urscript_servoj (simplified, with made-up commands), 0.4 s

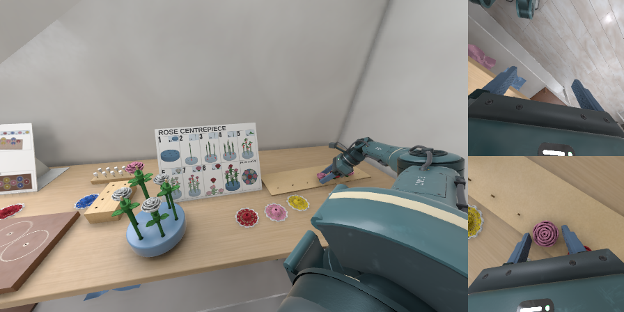R joints 97 100 -120 41 -42 71 -88, 242 -767 32, 47 16 -87, 30 -95 -1, 61. L joints 130 78 -113 124 -75 98 -134, 338 331 189, 0 0 -100, 0 100 0, 110. Torso joints 327. Base. Head -43 30. Camera 96 -62 481, 64 -59 -50, -68 -73 0
right: servoj([1.6948, 1.7396, -2.0888, 0.7199, -0.7365, 1.2376, -1.5283])
right: rq_move(113)
left: servoj([2.2623, 1.3691, -1.9798, 2.1718, -1.3084, 1.7184, -2.3463])
left: rq_move(0)
set_torso([0.327])
set_base([0.000, 0.000, 0.0000])
set_head([-0.7464, 0.5194])

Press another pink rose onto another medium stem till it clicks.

right: servoj([1.6952, 1.7376, -2.1000, 0.7174, -0.7273, 1.2333, -1.5331])
right: rq_move(206)
set_base([0.000, 0.000, 0.0003])
set_head([-0.7449, 0.5196])
